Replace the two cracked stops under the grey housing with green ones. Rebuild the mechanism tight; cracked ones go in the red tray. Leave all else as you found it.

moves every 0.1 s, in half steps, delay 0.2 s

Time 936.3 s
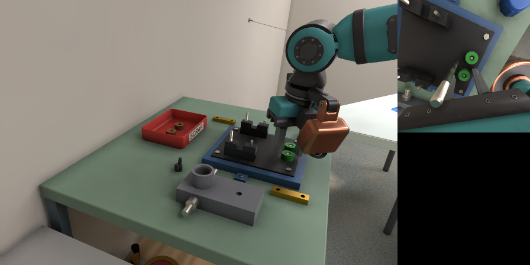C526 R552573386499600508598500518040

R456402461498576502540
R442436449496598502530
R434466444496610502500
R433490441494614501500
R430502440494616502500
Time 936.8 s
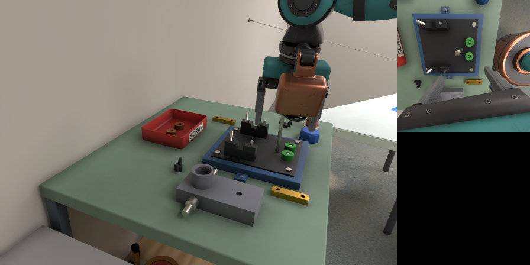C526 R543556379502600506594500467093

R431512438496616505500
R431524440498616504500
R431532439498614506500
R430536442499614506500
R431536442500614506500
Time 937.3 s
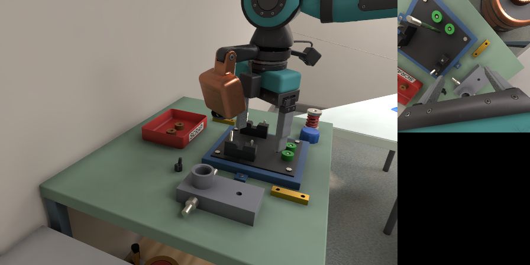C526 R529559367503600502545500411093

R433532444501610506500
R444526455500592504500
R460516466500568504500
R479508483499538502500
hold
